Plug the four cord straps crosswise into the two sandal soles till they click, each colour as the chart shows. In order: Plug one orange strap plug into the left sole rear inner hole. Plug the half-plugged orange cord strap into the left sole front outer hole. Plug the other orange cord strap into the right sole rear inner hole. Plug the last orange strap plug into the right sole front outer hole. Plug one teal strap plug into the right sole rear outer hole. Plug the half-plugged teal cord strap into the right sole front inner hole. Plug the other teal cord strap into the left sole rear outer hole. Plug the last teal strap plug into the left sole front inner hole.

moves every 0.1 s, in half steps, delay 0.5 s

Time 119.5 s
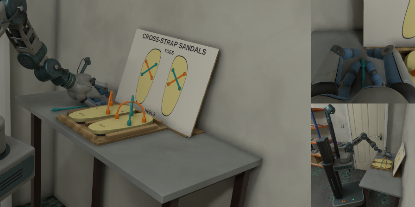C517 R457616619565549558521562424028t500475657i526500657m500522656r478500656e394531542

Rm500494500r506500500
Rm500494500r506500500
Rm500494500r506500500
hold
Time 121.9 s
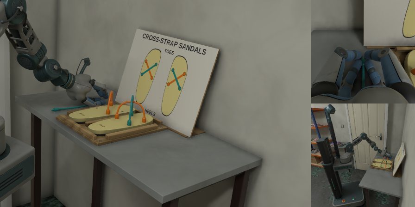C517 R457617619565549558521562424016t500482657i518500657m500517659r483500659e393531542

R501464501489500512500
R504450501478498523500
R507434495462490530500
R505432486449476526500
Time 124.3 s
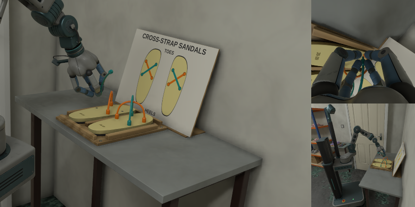C517 R455601588539586532574449545016t500482657i518500657m500517659r483500659e399503517

R498506493487486491500
hold
hold
hold
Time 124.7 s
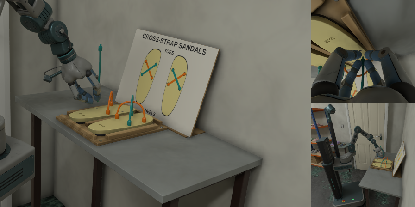C517 R453605583549584525536455582016t500482657i518500657m500517659r483500659e396504519

hold
hold
hold
hold
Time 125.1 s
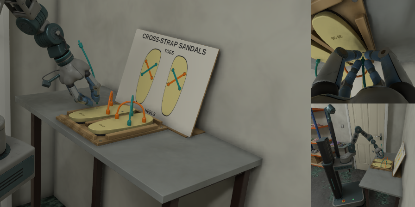C517 R453606581552582522525460588016t500482657i518500657m500517659r483500659e395504521

hold
hold
hold
hold
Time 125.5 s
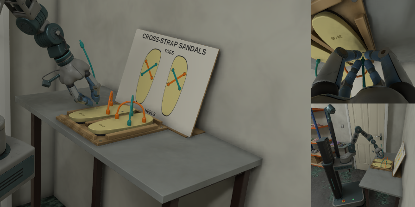C517 R453606581552582522526460588016t500482657i518500657m500517659r483500659e395504521

hold
R493504499
R489508498e489506500
R490510499
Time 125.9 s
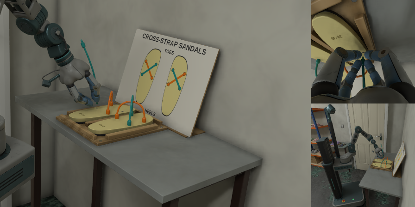C517 R453606581552582522526460588016t500482657i518500657m500517659r483500659e395504521

R497508500
R503506500
R501504499
hold
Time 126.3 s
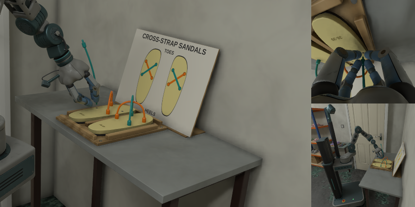C517 R452607581552583522526460588016t500482657i518500657m500517659r483500659e394504521

hold
hold
R500500500
hold
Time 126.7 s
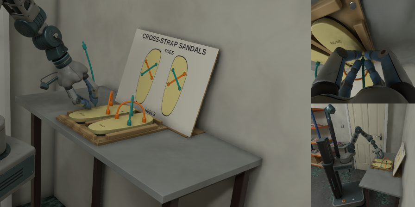C517 R451609581552582522526460588016t500482657i518500657m500517659r483500659e393505522

Rm500498499r502500499
Rm500500501r499500500
Rt500498500i502500500m500502500r498500500
Rt500495500i505500500m500503499r497500499
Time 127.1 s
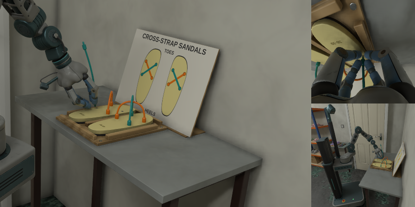C517 R451609581552582522526460588016t500482657i518500657m500517659r483500659e393505522

Rt500490500i510500500m500511498r490500499
Rt500493500i508500500m500511498r490500498
Rm500507499r494500499
Rt500498500m500501499r499500499
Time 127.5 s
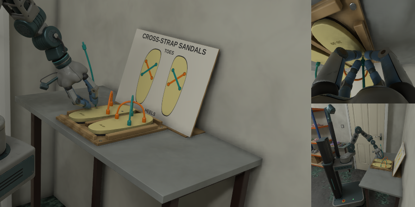C517 R451609581552582522526460588018t500482657i518500657m500519660r480500659e393505522

hold
R500500500
R500498500t500498501m500499500r501500500
R500496500
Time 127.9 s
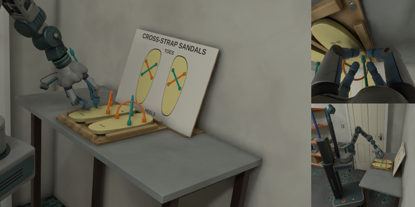C517 R451609581552582522526460588035t500474657i526500657m500528658r472500658e393505522

R500494500t500499500
R500492500t500501500
R504490501499500504500
R510486504495500512500
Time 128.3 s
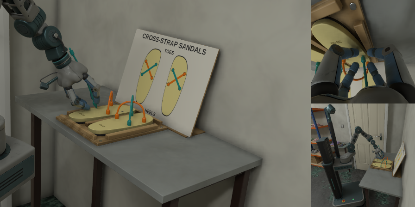C517 R451609581552582522526460588036t500473657i527500657m500528657r472500657e393505522

R519490506491500519500
R522496509490500523500
R519498506491500522500
hold
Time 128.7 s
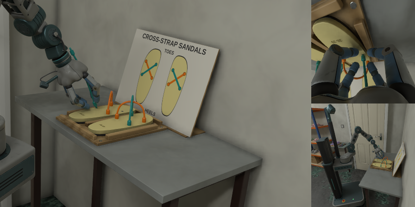C517 R451607581552583522526460588036t500472658i527500657m500527657r472500657e393505521

hold
hold
hold
hold
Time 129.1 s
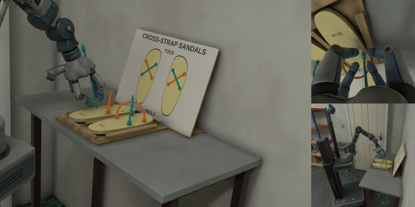C517 R454606582540590517531469590035t500473658i527500657m500527657r472500657e398505521

hold
R501500501t500505500i495500500m500496500r505500500
hold
R501500501t500506500i495500500m500496500r505500500
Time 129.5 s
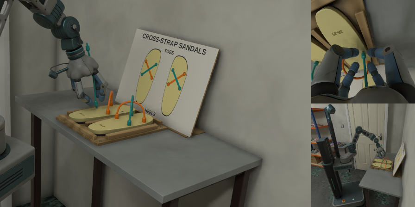C517 R455606582537591516532472591035t500473658i527500657m500527657r472500657e401505522

R501500501t500506500i495500500m500496500r505500500
R503500500500500503500t500506500i495500500m500496500r505500500
R503500500497500506500t500506500i495500500m500496500r505500500
R503498500496500510500t500506500i495500500m500496500r505500500
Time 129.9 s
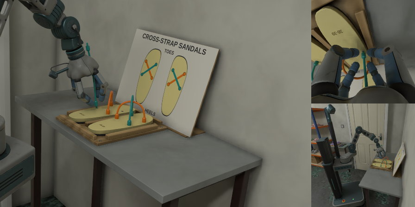C517 R455606582538591516532471590032t500475658i525500657m500526657r474500657e401505522

R503500503495500512500t500505500i495500500m500496500r505500500
R504500501495500514500i495500500m500495500r505500500
R504500501495500514500i495500500m500495500r505500500
R504500498496500510500m500495500
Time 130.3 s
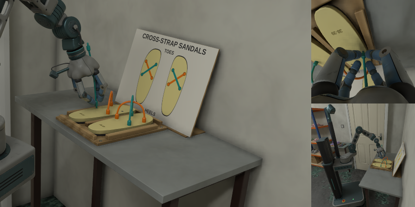C517 R455606583536592516532472591020t500483658i519500658m500521657r480500657e401505522

Rt500501500i499500500m500497500r501500500
Ri498500500m500496500r502500500
hold
Rm500496499r503500499
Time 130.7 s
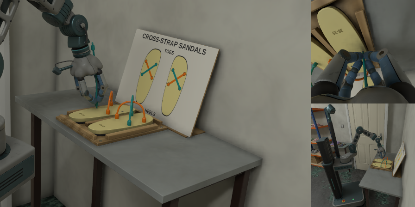C517 R456606583528595512534478591009t500488658i514500658m500516657r486500658e405505523

Rm500496499
Ri499500499m500496499r504500498
Rm500495499
R501502501497500506500t500507499i493500499m500493499r508500499
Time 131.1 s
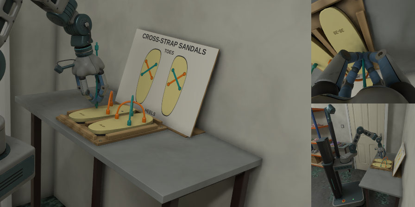C517 R456606583525596511535480592006t500488658i513500658m500514658r487500658e407505524

R507502504494500516500i493500499m500493499r507500499
R512506505492500517500t500507499i493500499m500498499r508500499
R510510504493500513500t500504498i491500498r504500498
R502516504497498509500t500506497i494500497m500493497r507500497
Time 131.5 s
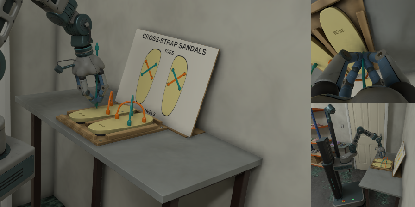C517 R456606583525596511535480592005t500488658i513500658m500512658r487500658e407505524

R499518501t500510495i487500493m500485494r514500493
R500522500499500501500m500485494
R500524500r514500493
R500528500m500486493
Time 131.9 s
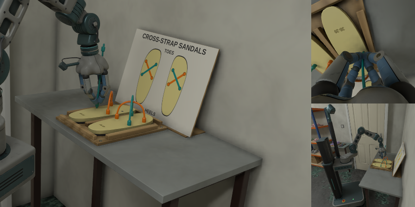C517 R457606583517598507536487592004t500490660i511500660m500513660r488500660e411507526

R501526499
R501528499
hold
R501520499
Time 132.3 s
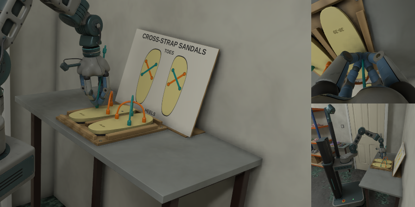C517 R457608583514599506536489593003t500490659i511500660m500512660r488500660e413508527

R503508500
R503504500
R501504499
hold
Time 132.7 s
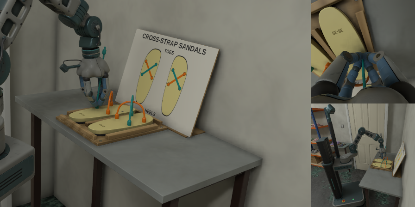C517 R457608583515599507536488593003t500490659i511500659m500512660r488500660e413508528

hold
hold
hold
hold
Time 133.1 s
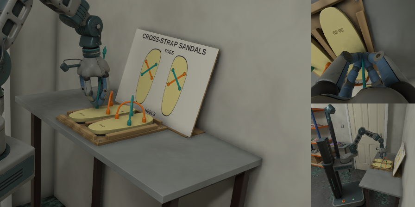C517 R457608583514599506536489593003t500490660i511500660m500512660r488500660e413508527

Rt500498498i506500500m500506500r494500500
Rt500497498
Rt500497498r494500500
R501502501i500500498m500506500r494500500
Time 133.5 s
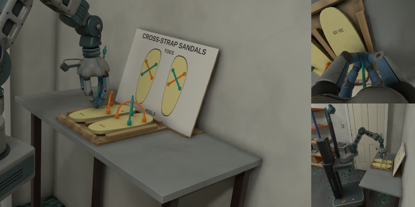C517 R457608583514599506536489593003t500490660i511500660m500512660r488500660e413508527

Rm500506500r494500500
Rm500506499r494500499
Rm500506499r494500499
R500500500m500506499r494500499
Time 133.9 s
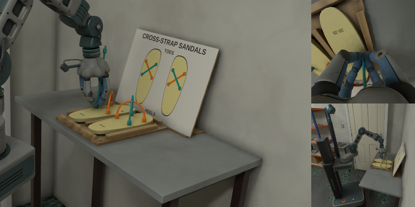C517 R457608583514599506536489593009t500488658i515500659m500516660r484500660e413508527

Rm500504499r496500499
Rm500502499
hold
hold
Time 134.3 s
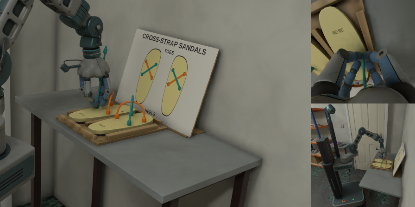C517 R457608583514599506536489593016t500487657i514500657m500522659r478500659e414508527

R478492491
R454484482503504500500
R440474485510524498500
R443468494515546495500
R452466505521562495500
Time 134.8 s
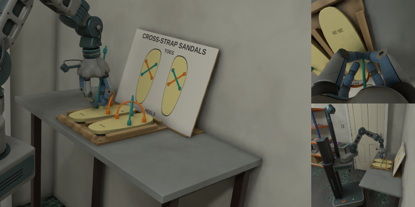C517 R457608583514599506536489593021t500487657i514500657m500526658r474500658e414508527

R461466513527570498500
R470468518530572500500
R472470518530572500500
R475468515531570502500
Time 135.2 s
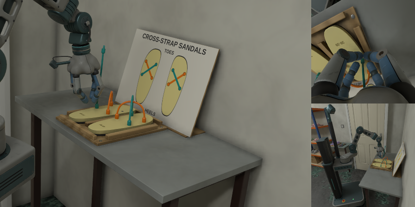C517 R448604581516598509547484587021t500487657i514500657m500526658r474500658e407505523

R479468511533570503500
R490470505531572504500
R496472502533572506500
R503472500533570506500
